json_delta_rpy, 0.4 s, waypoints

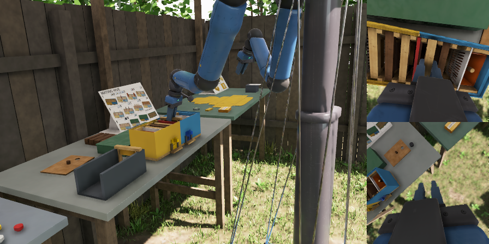R 448 -433 343, 51 -16 -85, -31 -95 0, 19. L 613 -13 143, 26 4 -96, 17 -99 0, 19. Base. Camera -438 1061 505, 65 -72 -25, -75 -66 -6

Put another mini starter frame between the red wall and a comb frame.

{"left": {"position": {"x": 2.8, "y": 0.5, "z": -9.8}, "rotation": {"roll": 0.3, "pitch": -1.9, "yaw": 0.0}, "grip": 0.00}, "base": {"forward": -0.1, "left": 0.0, "turn_left": 0.0}}
